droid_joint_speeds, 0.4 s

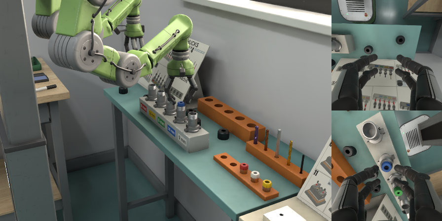R joints -27 -21 69 61 127 139 -4, 430 -23 140, 1 0 -100, -92 38 -1, 34, tips 18 -25 147, 18 25 146, -18 24 147, -18 -24 147. L joints 32 -12 71 55 62 -149 -61, 441 423 187, 1 0 -100, 0 100 0, 42, tips 18 29 146, 18 -29 147, -18 -29 146, -18 29 146. Torso joints 844. Base. Camera -199 -1179 655, 41 83 -39, 89 -45 -1

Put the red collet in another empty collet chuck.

[0.28, 0.19, 0.20, -0.30, -0.13, 0.18, -0.41, 0.74, 0.000, 0.000, 0.000, 0.000, 0.000, 0.000, 0.000, 0.000, 0.000, 0.000, 0.000, 0.000, 0.00, 0.01, 0.00, -0.01, 0.00, 0.00, 0.00, 0.67, 0.000, 0.000, 0.000, 0.000, 0.000, 0.000, 0.000, 0.000, 0.000, 0.000, 0.000, 0.000, 0.000, 0.000, 0.000, 0.000]
